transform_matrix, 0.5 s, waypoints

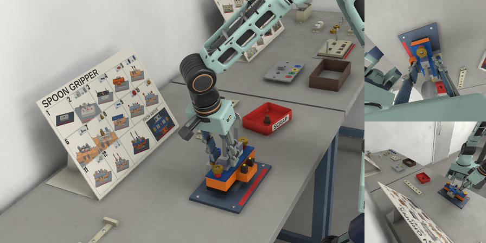R 428 100 112, -7 -33 -94, 98 -22 0, 42. Base. Camera 122 1139 814, 32 -82 -48, -94 -32 -8
matrix: 0.206 0.976 -0.074 0.428 0.917 -0.218 -0.335 0.100 -0.343 0.001 -0.939 0.112; gripper: 0.042
base: 0.000 0.000 0.000

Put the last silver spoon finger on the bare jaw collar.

matrix: 0.205 0.976 -0.074 0.436 0.916 -0.218 -0.336 0.137 -0.344 0.001 -0.939 0.161
